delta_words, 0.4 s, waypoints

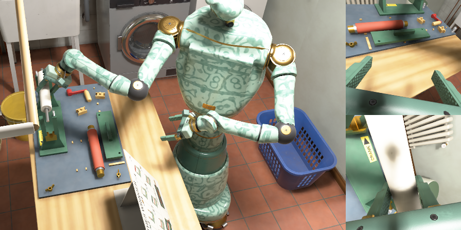R -432 1287 1346, -62 76 -18, -74 -64 -21, 43. L 103 1359 1242, -81 53 25, 29 -1 96, 110. Base. Camera 1532, 7 71 70, 100 -9 0

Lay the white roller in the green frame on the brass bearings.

R down 85 away 2 tipaway 2 tipleft 1 close 10 L right 0 B500500500
